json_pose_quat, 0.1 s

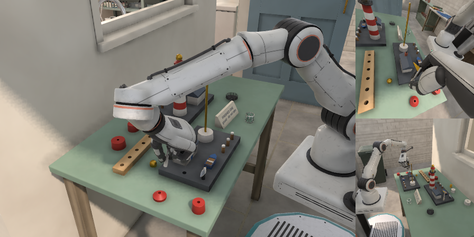R 428 426 108, 30 -4 -95, -41 -91 -9, 0, tips 22 52 176, 23 80 178, 9 64 89, -14 61 80, -31 60 72. Base. Camera -68 939 666, 57 -64 -51, -76 -65 -2
{"arm": {"position": [0.428, 0.426, 0.108], "rotation": [0.012, -0.965, 0.212, -0.152], "gripper": 0.000, "thumb": [0.022, 0.052, 0.176], "index": [0.023, 0.080, 0.178], "middle": [0.009, 0.064, 0.089], "ring": [-0.014, 0.061, 0.080], "little": [-0.031, 0.060, 0.072]}, "base": [0.000, 0.000, 0.000]}

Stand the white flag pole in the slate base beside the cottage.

{"arm": {"position": [0.411, 0.405, 0.104], "rotation": [-0.022, -0.949, 0.285, -0.135], "thumb": [0.023, 0.062, 0.173], "index": [0.025, 0.071, 0.175], "ring": [-0.014, 0.061, 0.079]}}
